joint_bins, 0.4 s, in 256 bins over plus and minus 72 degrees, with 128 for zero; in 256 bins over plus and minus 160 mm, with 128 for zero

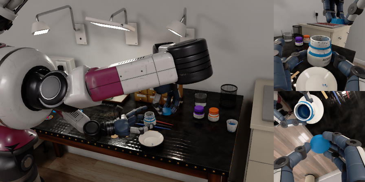R joints 146 71 30 116 98 74 -114, 443 -409 190, 0 0 -100, 86 -50 0, 37, tips 0 -26 144, 23 15 146, 0 28 146, -23 15 146. L joints 65 -11 64 79 -47 52 28, 446 -330 111, 57 -82 0, -82 -57 0, 42, tips 0 30 144, 23 -78 145, 0 -29 146, -23 -78 145. Torso joints 204. Camera -447 -709 757, 80 38 -46, 39 -92 -7

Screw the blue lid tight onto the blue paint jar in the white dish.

120 114 135 133 132 120 115 45 128 128 128 128 128 128 128 128 128 128 128 128 128 128 128 128 128 128 128 55 128 128 128 128 128 128 128 128 128 128 128 128 128
